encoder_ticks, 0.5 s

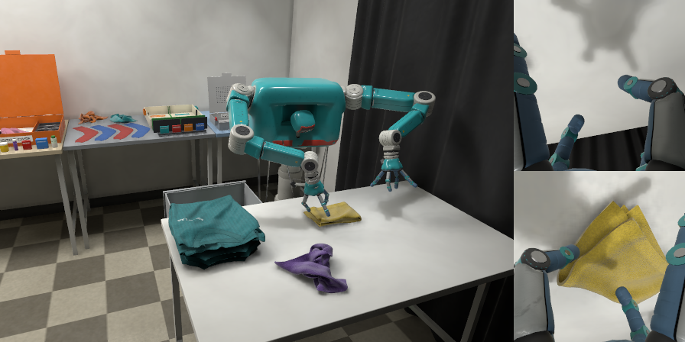R joints 68 21 -80 82 78 -66 -29, 417 14 869, -6 24 -97, -21 95 25, 60, tips 0 -37 123, 96 0 109, 0 37 123, -96 0 108. L joints 58 80 -79 126 56 -65 21, 410 351 939, 33 7 -94, -64 75 -17, 56, tips 0 35 123, 94 0 111, 0 -35 123, -93 0 112. Torso joints 526. Base. Camera 1773 -472 1615, -91 15 -39, 15 99 3
2824,2281,1138,2982,2937,1300,1717,60,0,-37,123,96,0,109,0,37,123,-96,0,108,2712,2955,1151,3479,2681,1313,2287,56,0,35,123,94,0,111,0,-35,123,-93,0,112,526,0,0,2048

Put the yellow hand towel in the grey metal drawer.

2823,2274,1137,2974,2932,1304,1714,62,0,-39,123,97,0,108,0,39,123,-97,0,108,2706,2960,1151,3478,2674,1320,2290,57,0,35,123,97,0,108,0,-34,123,-96,0,108,526,0,0,2048
